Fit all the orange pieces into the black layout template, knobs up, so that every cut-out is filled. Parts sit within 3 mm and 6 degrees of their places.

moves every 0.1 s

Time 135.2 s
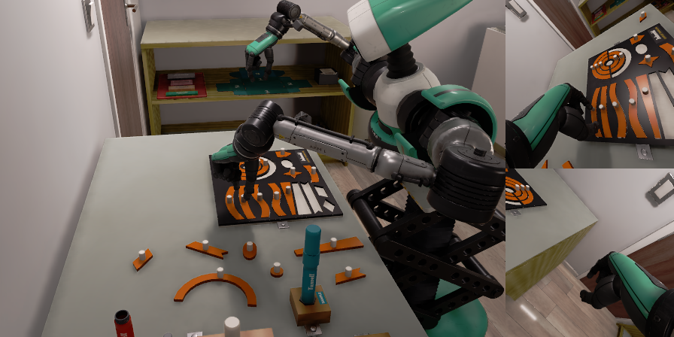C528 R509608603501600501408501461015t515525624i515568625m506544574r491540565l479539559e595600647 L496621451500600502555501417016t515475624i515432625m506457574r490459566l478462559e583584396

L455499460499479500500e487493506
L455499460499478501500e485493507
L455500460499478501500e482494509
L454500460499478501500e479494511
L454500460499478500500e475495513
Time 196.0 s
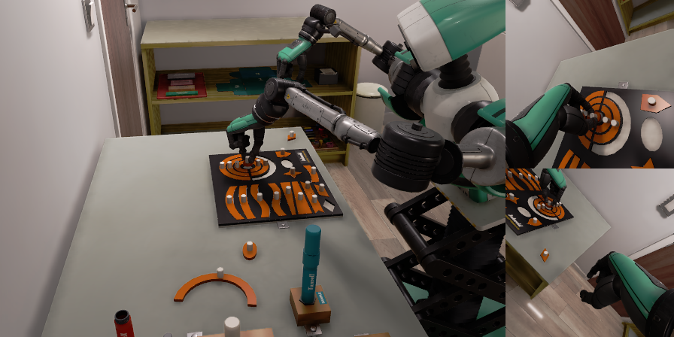C528 R533608583501600501408501460015t515525624i515568625m506544574r491540565l479539559e619600628 L500626500497600498579501439001t515465625i516444626m507455565r490458558l478459552e566582414

L499503500500503499500
L499504501500503499500
L500503501
L501503500
L501504500
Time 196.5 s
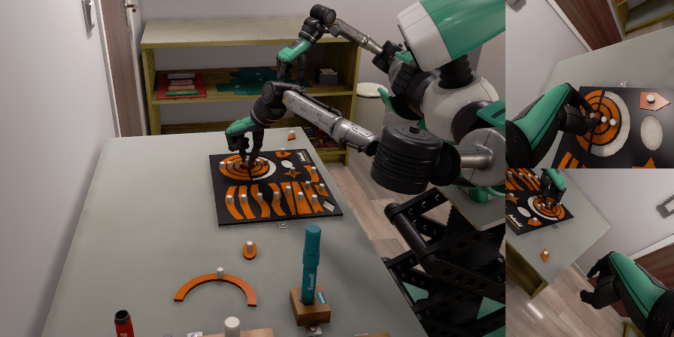C528 R533608583501600501408501460015t515525624i515568625m506544574r491540565l479539559e619600628 L500628501498600498577500437001t515465624i516444626m507455565r490458558l478459552e566583415

L500504500
L500503500
hold
hold
L500499500t501493498i501506498r500499499
L500498500t500498499i500502499r500500499
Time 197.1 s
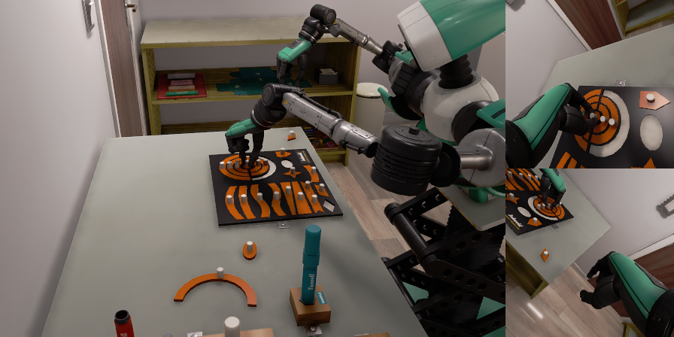C528 R533608583501600501408501460015t515525624i515568625m506544574r491540565l479539559e619600628 L500629501498600498577500437001t515465624i516444626m507455565r490458558l478459552e566584415

Lt500501500i500499500r500501500
Lt500501500i500499500r500500501
Lt500502500i500498500
Lt500502500i500498500
Lt500505500i499493500m500500502r500501501l500501501
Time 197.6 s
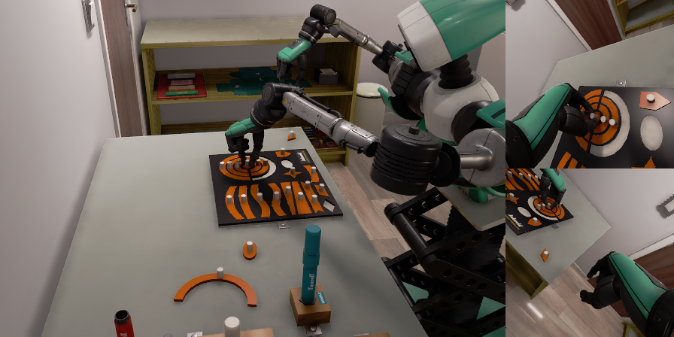C528 R533608583501600501408501460015t515525624i515568625m506544574r491540565l479539559e619600628 L500629501498600498577500437005t515468625i516441626m507455565r490458558l479459552e566584415

Lt500508500i499490500m500501505r500502503
Lt500506500m500500504r500502504l501503503
Lm500501506r500502503l501501505
L500499500m500501504r500500502
L500492499m500501504r500500502e501494500
